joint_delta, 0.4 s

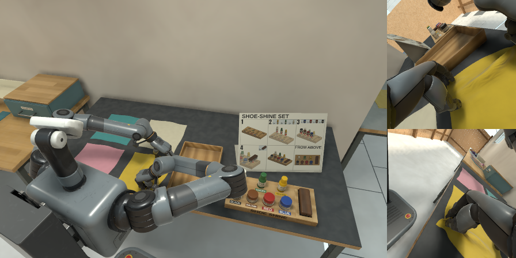R joints 76 64 -97 122 -76 31 137, 319 1 17, 0 3 -100, -16 99 3, 0, tips 17 37 124, 24 50 125, 6 47 123, -14 42 56. L joints 70 57 -80 112 94 -40 -20, 512 14 21, 0 -2 -100, -13 99 -2, 49, tips 17 -14 123, 27 -80 125, 6 -80 124, -13 -40 67. Torso joints 578. Base. Camera -182 -542 994, 66 35 -66, 44 -90 -3

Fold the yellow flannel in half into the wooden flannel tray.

R497497500496500498496501t504534484i499481491m500488493r500500500 L494495498493497504495501t500501500i500499500m500500500r500500500 B500500500
